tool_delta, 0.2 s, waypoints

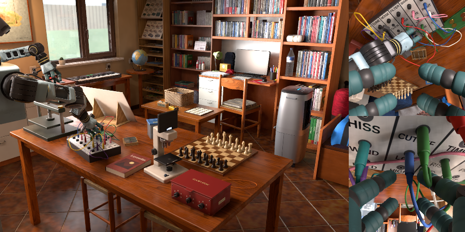R -470 678 1838, 33 77 55, -86 1 51, 22, tips 19 -19 131, 19 19 131, -19 19 131, -19 -19 131. L -664 373 1792, 44 90 3, -8 0 100, 20, tips 19 18 109, 19 -18 109, -19 -18 109, -19 18 109. Base. Camera 1538, 0 30 95, 100 0 0

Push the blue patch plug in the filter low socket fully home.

R499501499498500500491t500505500i500496500m500495500r500505500 L500500500500500500501t500500500i500500500m500500500r500500499 B500500500
